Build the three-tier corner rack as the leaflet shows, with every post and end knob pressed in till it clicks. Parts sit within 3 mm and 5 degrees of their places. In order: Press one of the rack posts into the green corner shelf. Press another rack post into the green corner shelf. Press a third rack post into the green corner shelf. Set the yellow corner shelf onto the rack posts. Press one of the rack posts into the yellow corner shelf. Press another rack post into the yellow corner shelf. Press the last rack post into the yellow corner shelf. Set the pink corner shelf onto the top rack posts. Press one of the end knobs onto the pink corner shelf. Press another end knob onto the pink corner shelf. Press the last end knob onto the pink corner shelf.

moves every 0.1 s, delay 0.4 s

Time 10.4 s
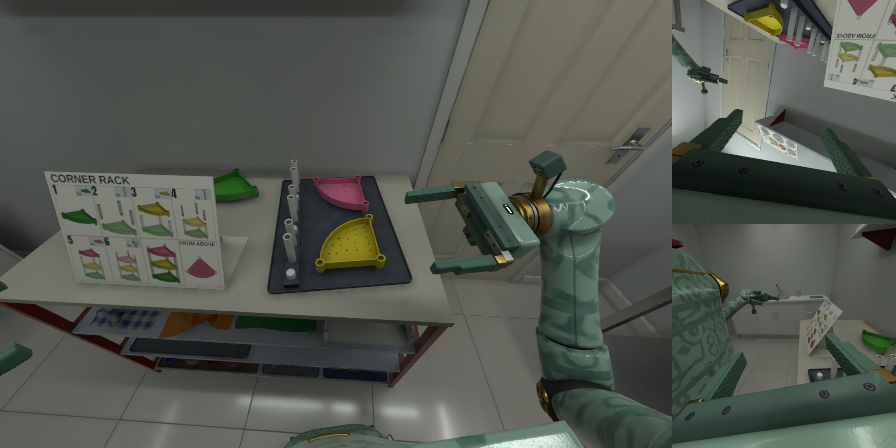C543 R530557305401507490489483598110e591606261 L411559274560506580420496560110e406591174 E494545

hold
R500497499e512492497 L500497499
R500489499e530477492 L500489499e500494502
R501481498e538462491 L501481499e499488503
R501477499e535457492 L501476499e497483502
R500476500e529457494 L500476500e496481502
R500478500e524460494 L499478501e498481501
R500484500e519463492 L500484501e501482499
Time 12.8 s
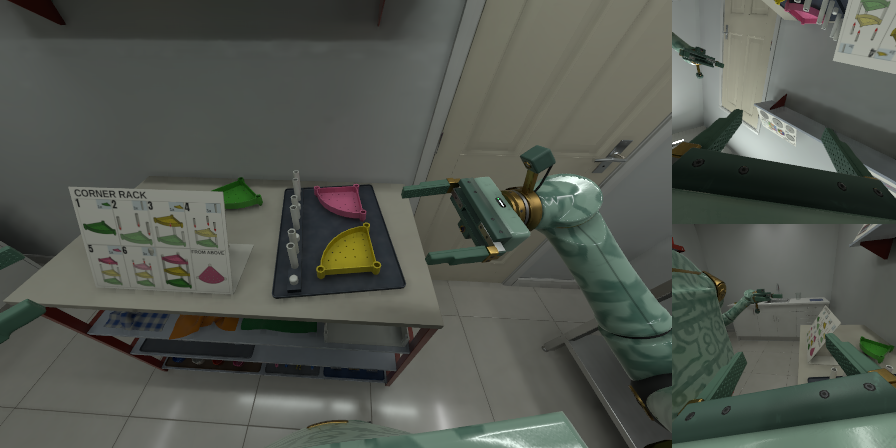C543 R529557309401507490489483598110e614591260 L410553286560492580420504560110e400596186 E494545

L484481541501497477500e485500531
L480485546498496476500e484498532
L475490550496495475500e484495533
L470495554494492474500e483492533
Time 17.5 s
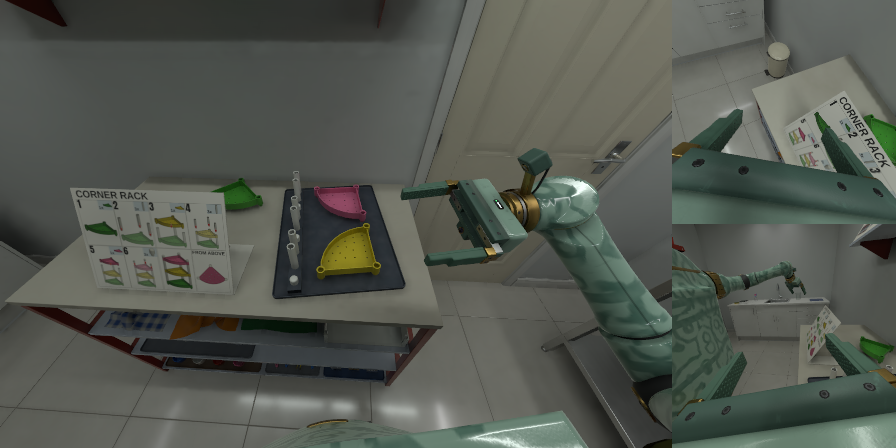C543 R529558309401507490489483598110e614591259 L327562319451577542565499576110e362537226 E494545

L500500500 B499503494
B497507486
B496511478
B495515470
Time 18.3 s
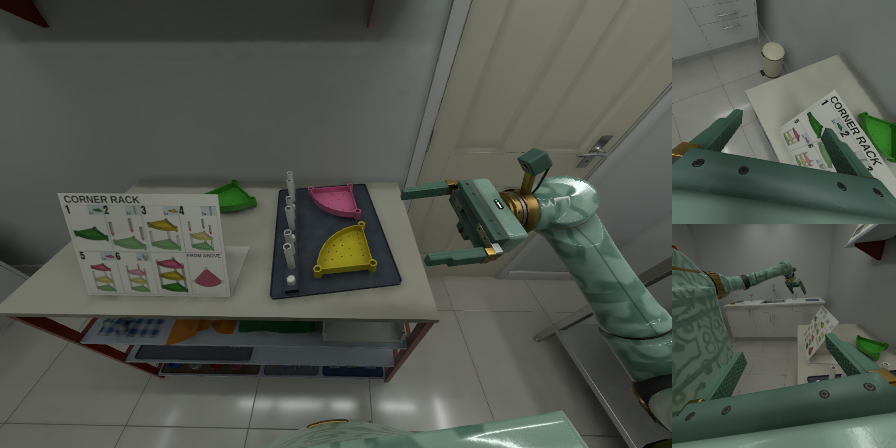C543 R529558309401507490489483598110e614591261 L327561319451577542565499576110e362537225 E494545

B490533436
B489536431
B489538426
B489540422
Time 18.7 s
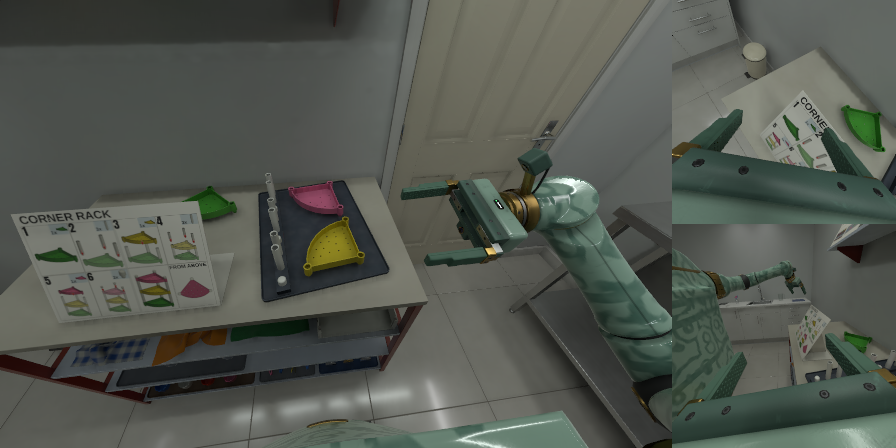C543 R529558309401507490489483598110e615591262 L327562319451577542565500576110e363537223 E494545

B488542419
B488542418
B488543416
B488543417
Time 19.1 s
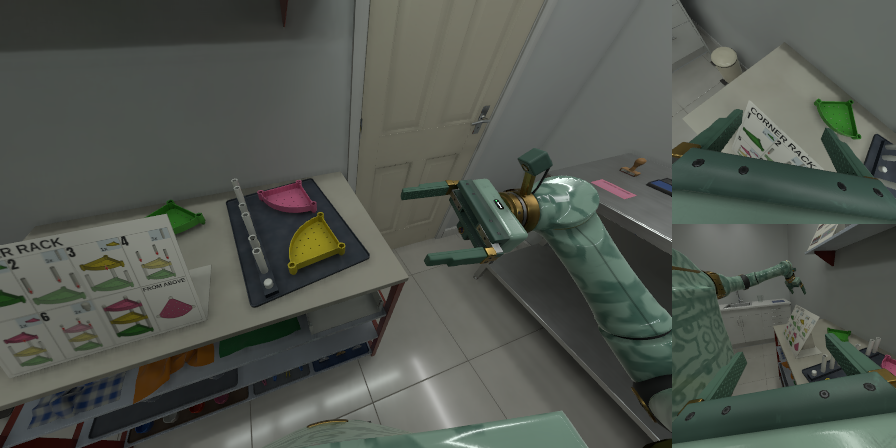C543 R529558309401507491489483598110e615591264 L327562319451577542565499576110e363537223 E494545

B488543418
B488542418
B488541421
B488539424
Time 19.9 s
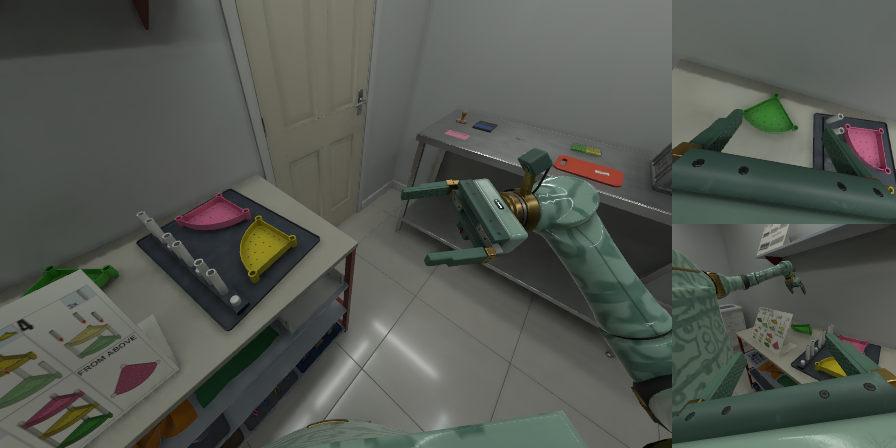C543 R529558309401507491490483598110e615591264 L327562319451577542564499576110e363537223 E494545

B492525450
B493522457
B494518464
B495514472
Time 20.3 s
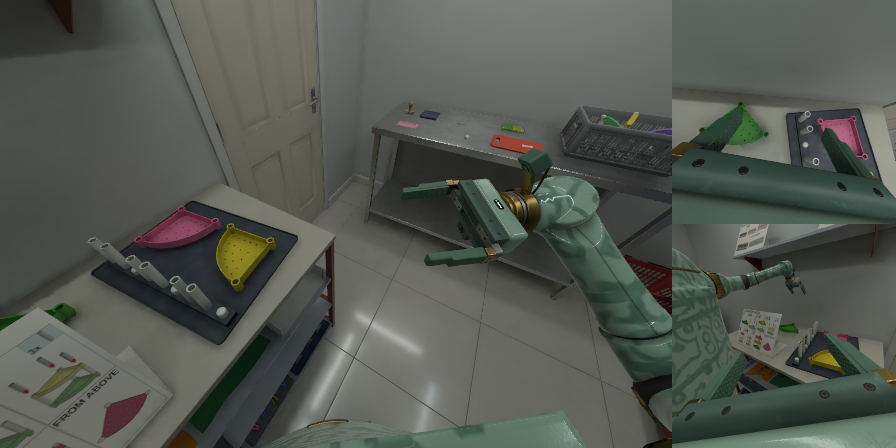C543 R529558309401507491489483598110e615591259 L327562319451577542564499576110e362537226 E494545

B497510481
B498506489
hold
hold
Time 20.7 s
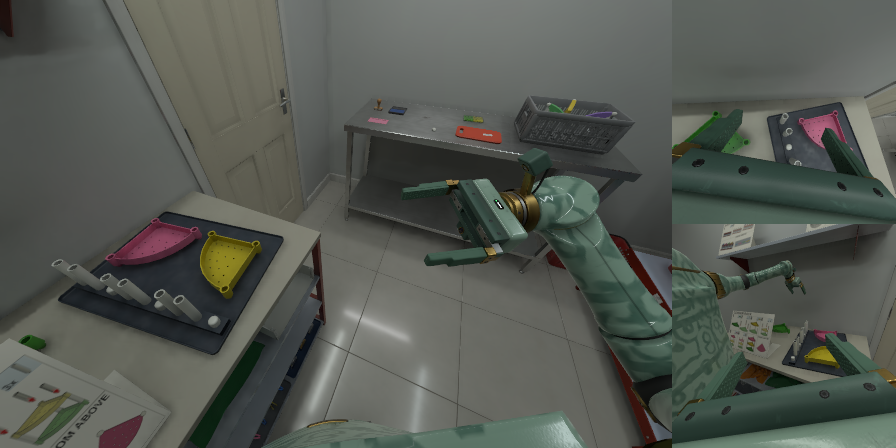C543 R529558309401507491489483598110e615591261 L327562319451577542564499576110e363537225 E494545

hold
hold
hold
E504499
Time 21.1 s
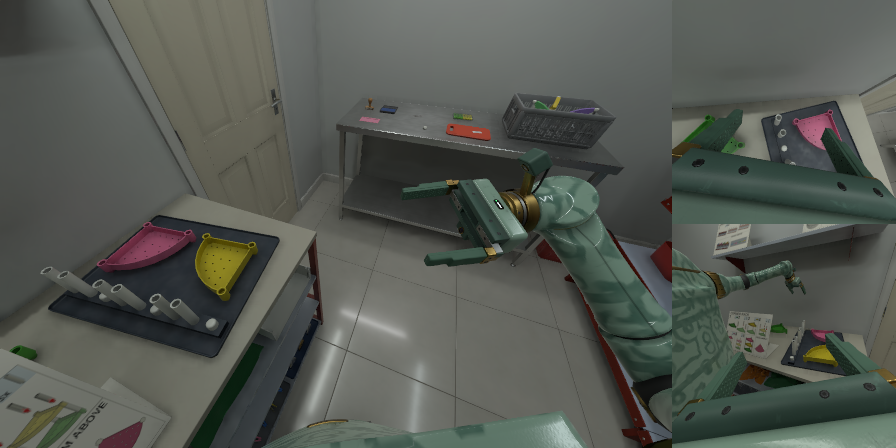C543 R529558309401507491489483598110e614591259 L327562319451577542565499576110e362537226 E494545

E522496
E550491
E583485
E613480
E636476
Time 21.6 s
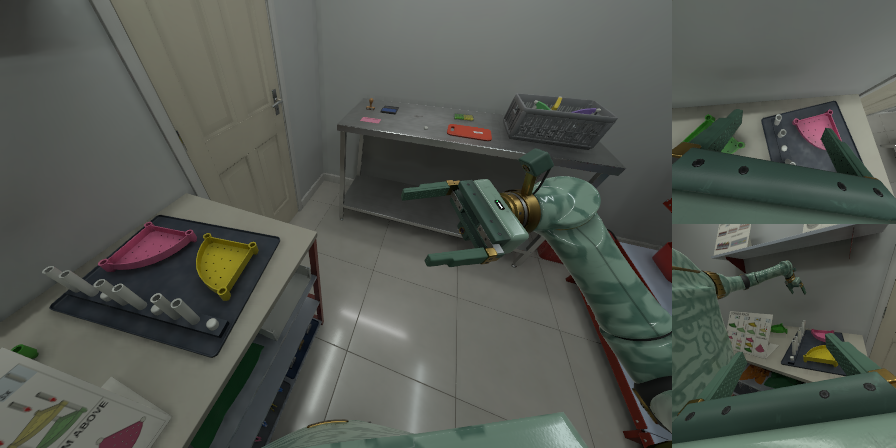C543 R530558309401507491490483598110e614591258 L328562321452577542565499576110e362537227 E494545

E648474
E649474
E640475
E619479
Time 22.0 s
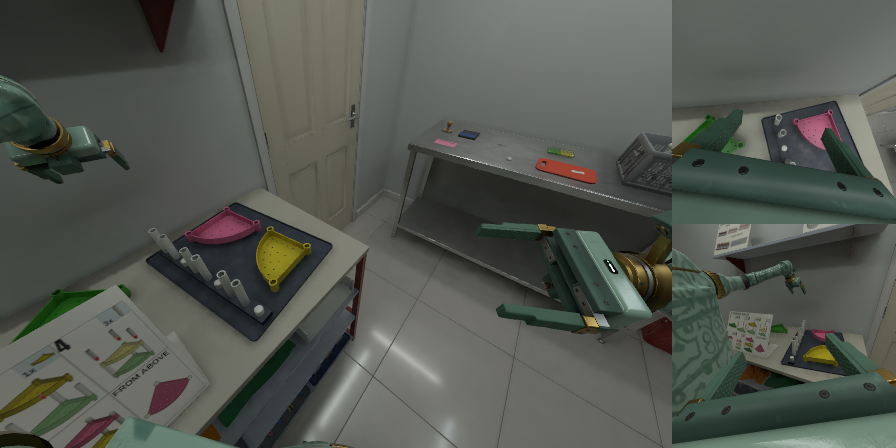C539 R561560287406507535533483593110e616592206 L384563384474577559591499541110e374538285 E520540

E591484
E555490
hold
hold
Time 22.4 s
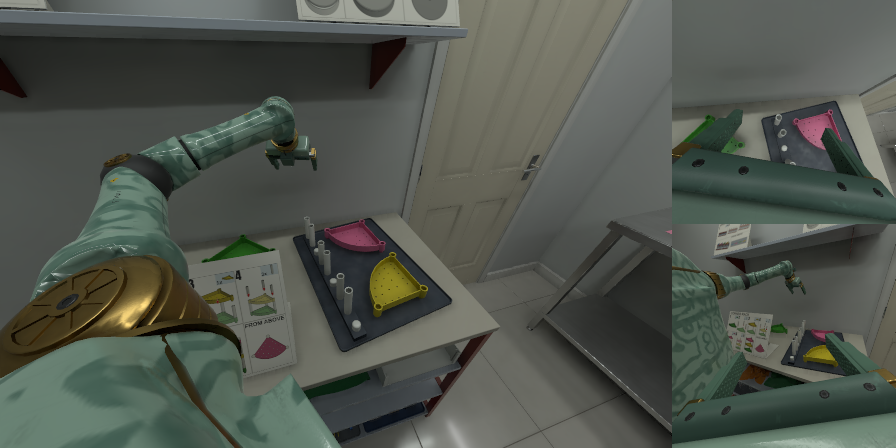C533 R584562245438507579577483562110e588595147 L483566421509577564599499487110e423541341 E551535

hold
hold
hold
hold
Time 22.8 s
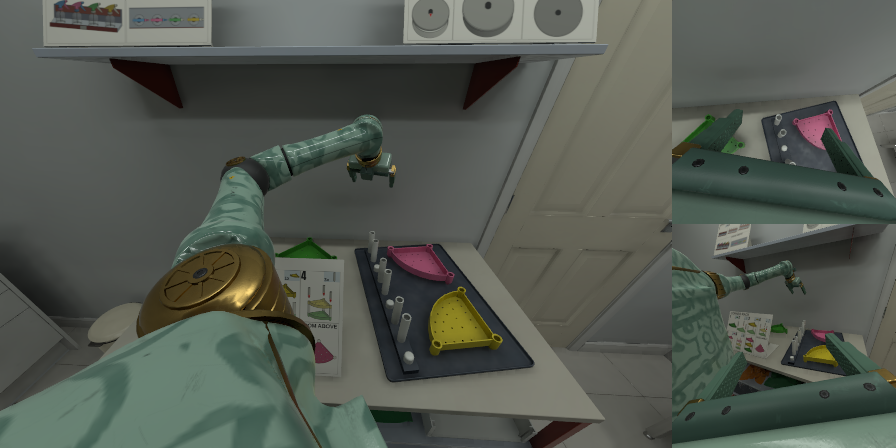C531 R586563224460507591590483541110e566596127 L531567419524577559593499463110e454542356 E565532

L501500502500500500460
L502503505500500500460
L504518509500500500460
L506535514500500500474
L508545517500501500500
L509549519
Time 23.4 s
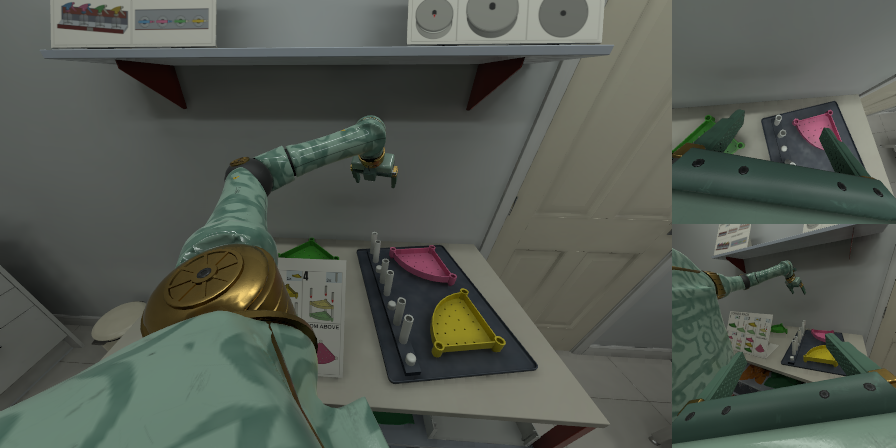C530 R586563223460507591590483540110e565596127 L533567420525577559593499462089e455542357 E566532

L509549519501501500500
L509549518
L509549518501501500500
L508549518
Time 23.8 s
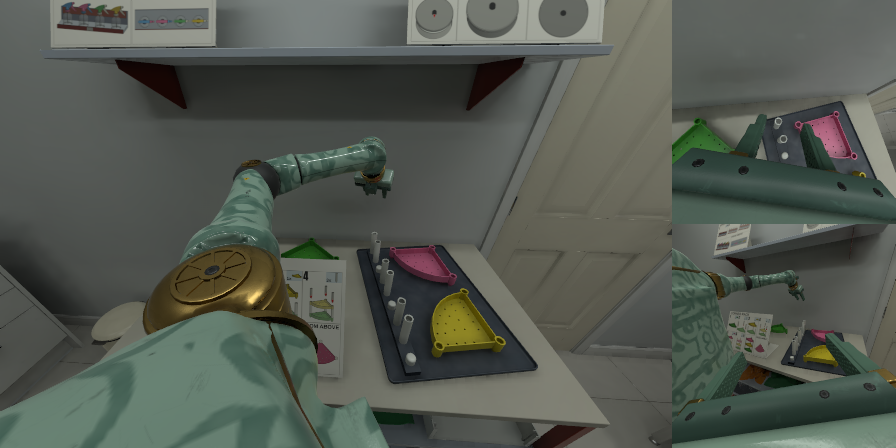C530 R586563223460507591590483540110e565596127 L536582426525577559593499462048e458543358 E566532

L508547517
L507542515500501500500e531515499
L505532510
L502521505
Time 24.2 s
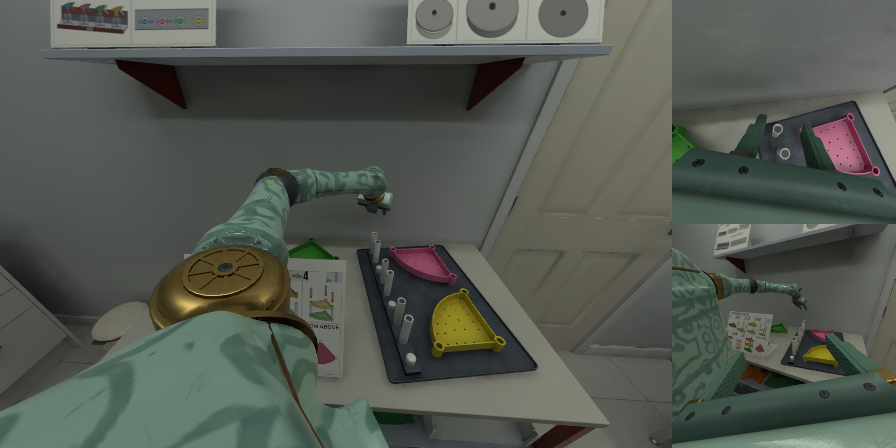C530 R586563223460507591590483540110e565596127 L541607435525577559592500461048e471550359 E566532

L500511501501500500500
hold
hold
hold
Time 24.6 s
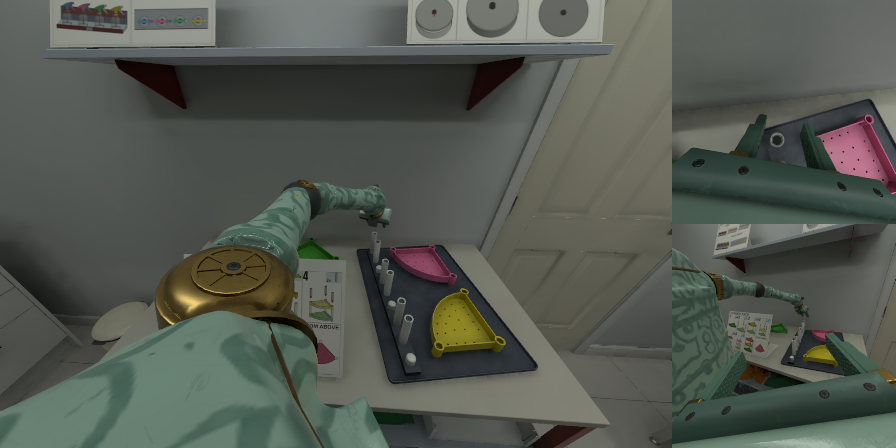C530 R586563223460507591590483540110e565596127 L543621440525577559592500461048e481555358 E566532

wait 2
L499506500
L499515500
L499524499
L499530499
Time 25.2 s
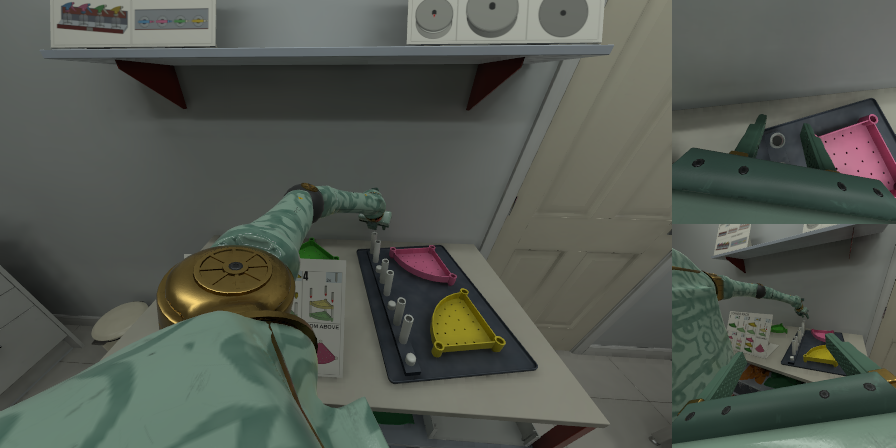C530 R586563223460507591590483540110e565596127 L543622440525577559592500461048e481556358 E566532

L499526499
L499518500
L499509500
hold
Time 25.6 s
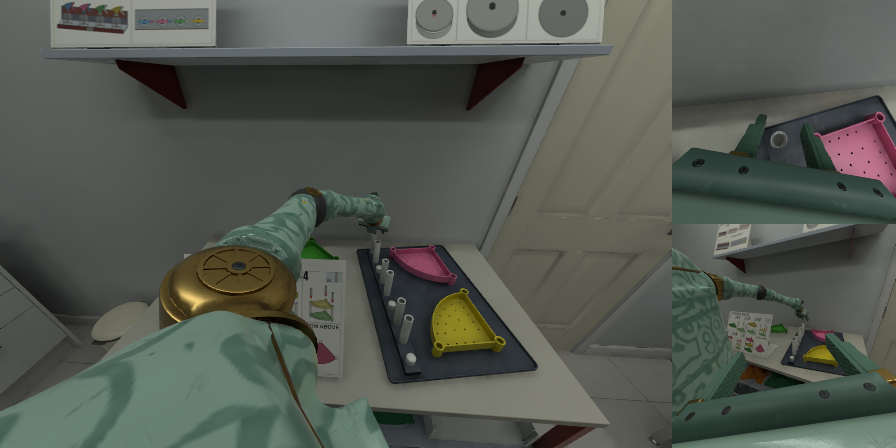C530 R586563223460507591590483540110e565596127 L543629440525577559592500461048e484559358 E566532

L499500500
L499500500500500500460
L499500500500500500460
L500499500500500500470
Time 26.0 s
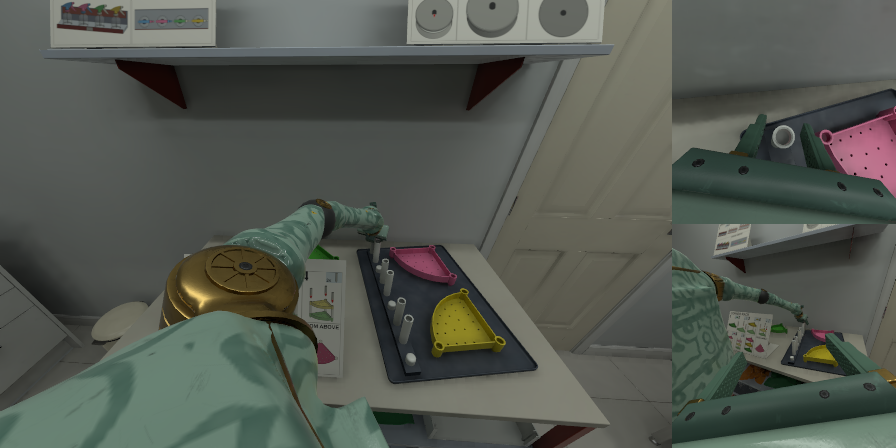C530 R586563223460507591590483540110e565596127 L543637440525577559592500461048e488564356 E566532

hold
L500498500
L499491500
L497483500
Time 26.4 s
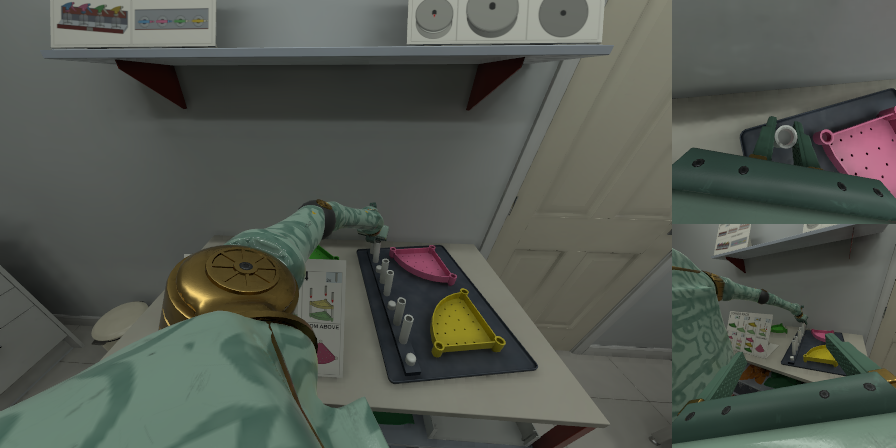C530 R586563223460507591590483540110e565596127 L542638440525577559592500461022e488564356 E566532

L487476502500498500500
L474473506500496500500
L460479510500493500500
L449488512500491500500
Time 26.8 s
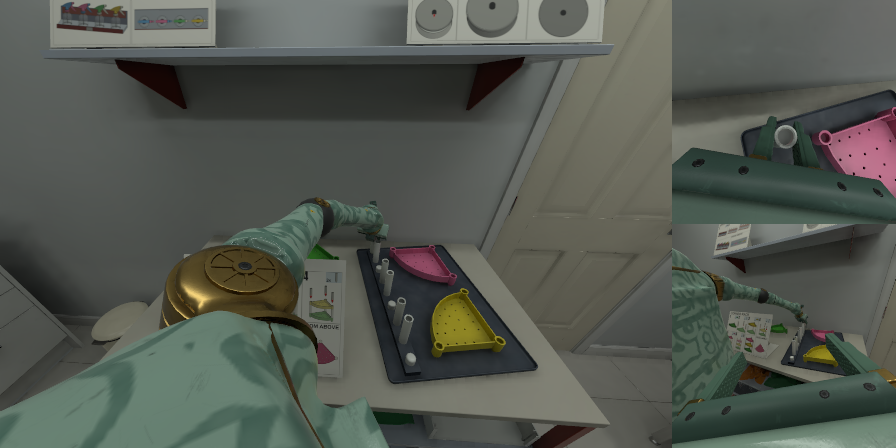C530 R586563223460507591590483540110e565596127 L542635440525577559592500461022e487563356 E566532

L445493513500491500500
L444493513499491500500
L444492513500490500500
L444492513500490500500
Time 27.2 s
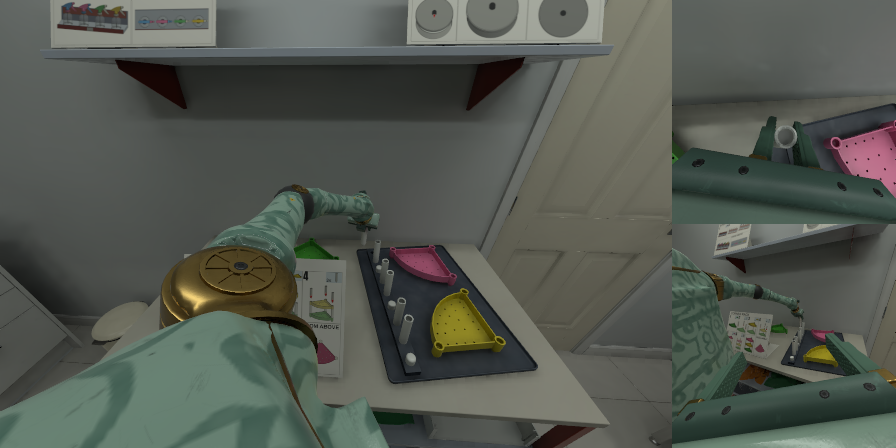C530 R586563223460507591590483540110e565596127 L529626443520576561595500468022e476557359 E566532

L444492513500490500500
L444492514500490500500
L447492513500491500500
L452494511500492501500
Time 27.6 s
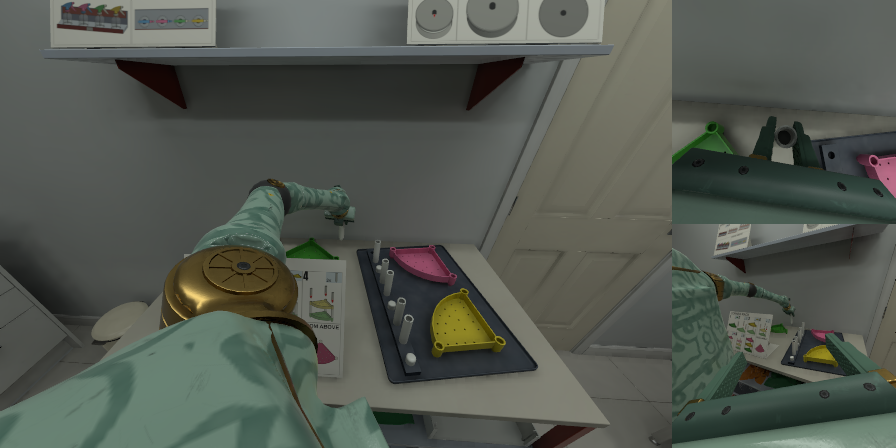C530 R586563223460507591590483540110e565596127 L502622450510577563599500484022e461553358 E566532

L466500508500494501500
L481507504500496500500
L493506502
hold
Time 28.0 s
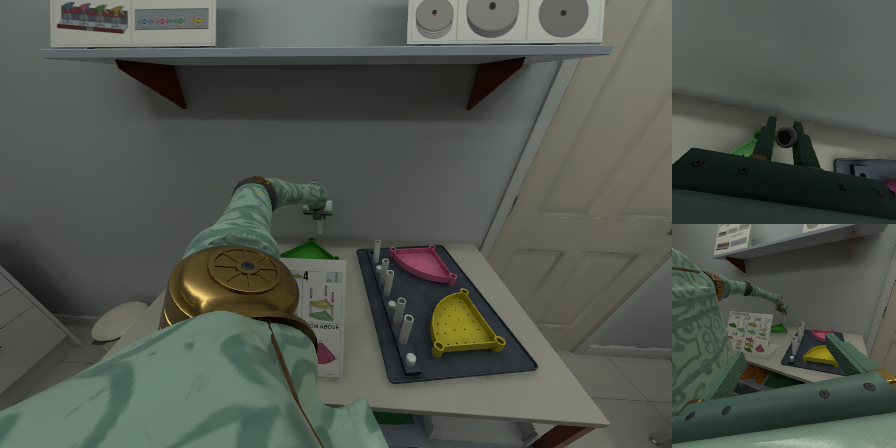C530 R586563223460507591590483540110e565596127 L482620455503577564600500496022e456551357 E566532

hold
hold
L500500499
hold
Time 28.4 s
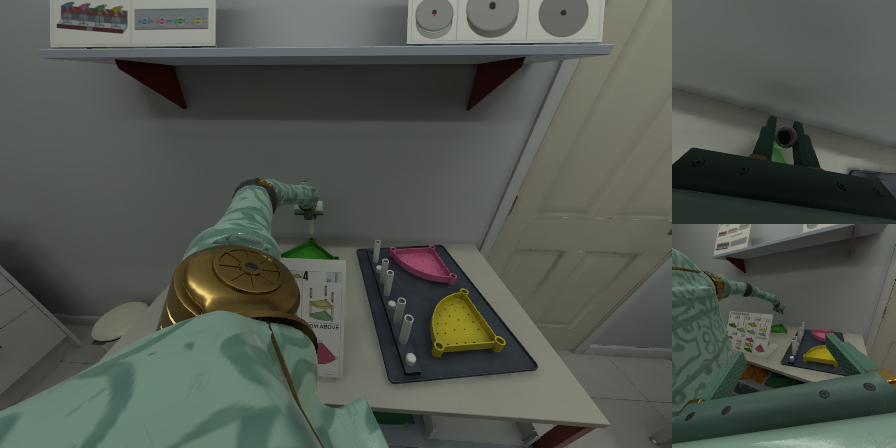C530 R586563223460507591590483540110e565596127 L475622457499577564600500501022e456552357 E566532

L499503500
L499507500
L500512500
L500514500
L499512500
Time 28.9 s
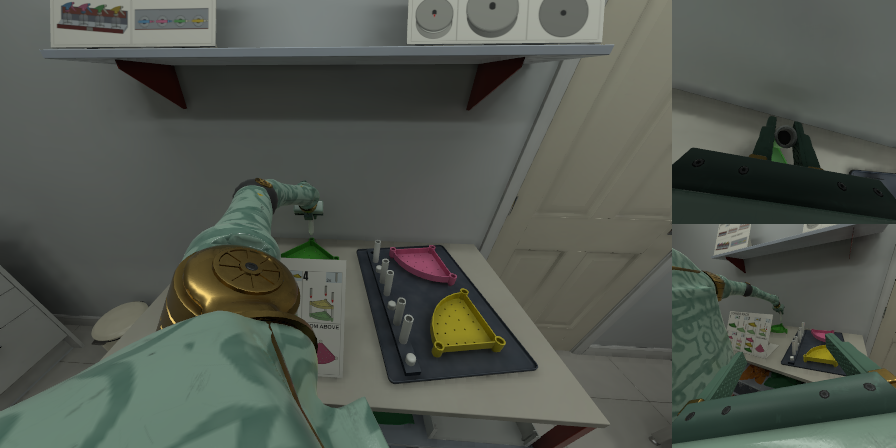C530 R586563223460507591590483540110e565596127 L475622457499577564600500501022e456552357 E566532

L500510500
L500509500
L500508500
L500507500
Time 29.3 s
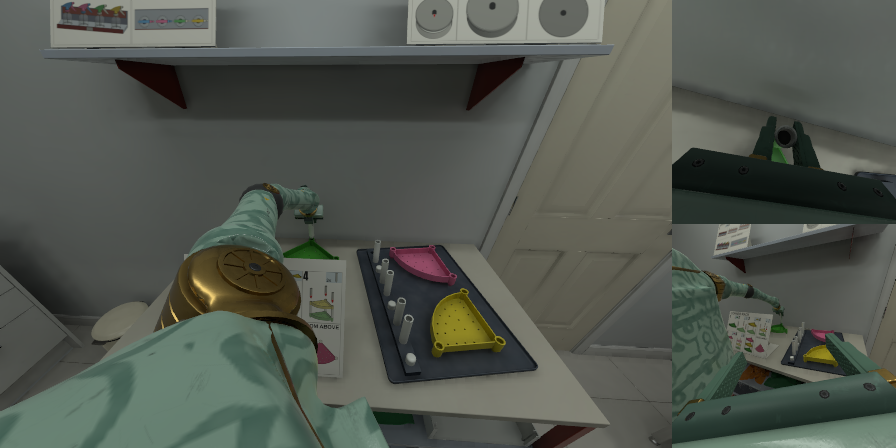C530 R586563223460507591590483540110e565596127 L475627457500577564600500501022e459555357 E566532

L500506500
L501506500
L501505500
L501504500
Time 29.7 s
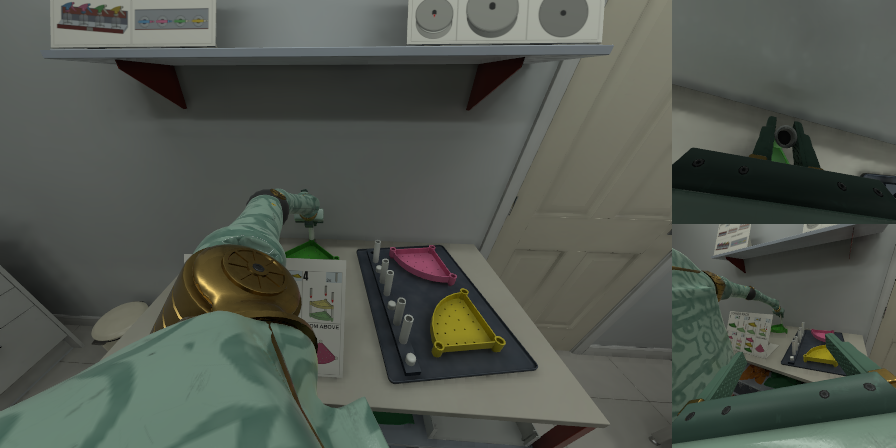C530 R586563223460507591590483540110e565596127 L474631457499577564600500501022e462559357 E566532

L501500500
L501498500
L500495500
hold
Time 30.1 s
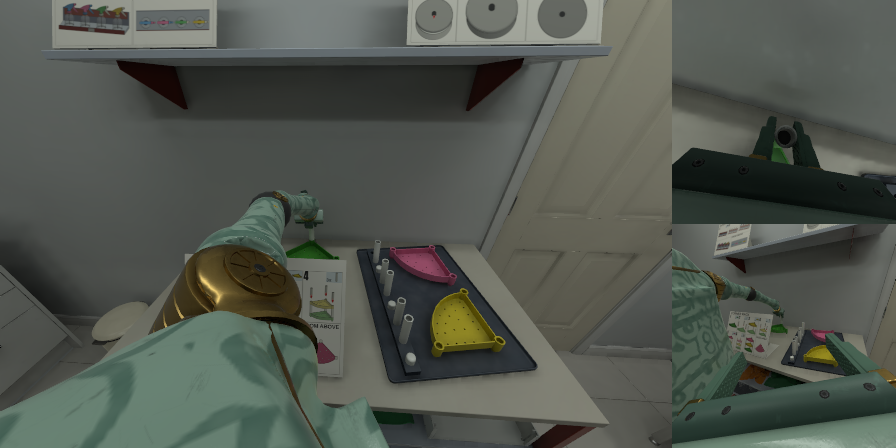C530 R586563224460507591590483540110e565596128 L474632457500577564600499501022e463560357 E566532

L500497499
L500498499
hold
hold
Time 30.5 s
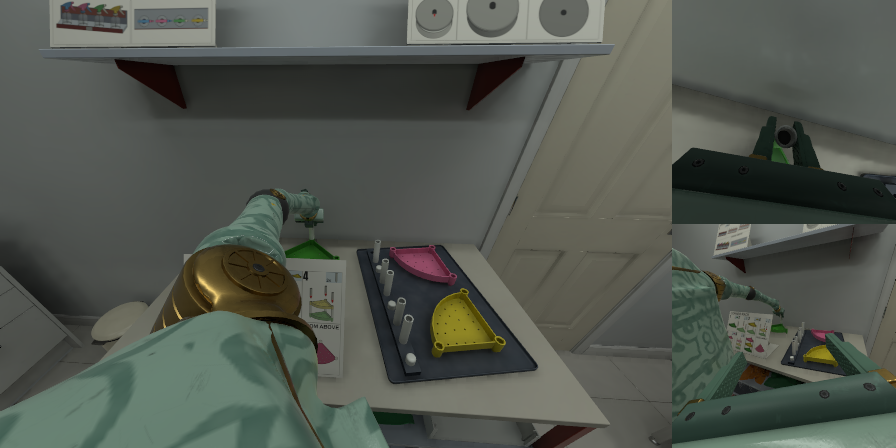C530 R586563223460507591590483540110e565596127 L474631457499577564600500501022e462558357 E566532

L500501499
L499504499499500500526
hold
hold
hold
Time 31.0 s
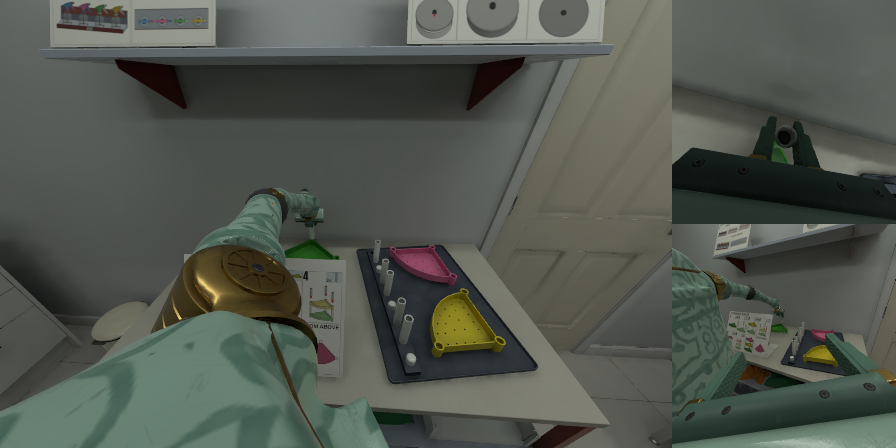C530 R586563223460507591590483540110e565596127 L475630457499577564600500501022e462558357 E566532

L500498500
L500491500
L501482499
L505471497500501500500
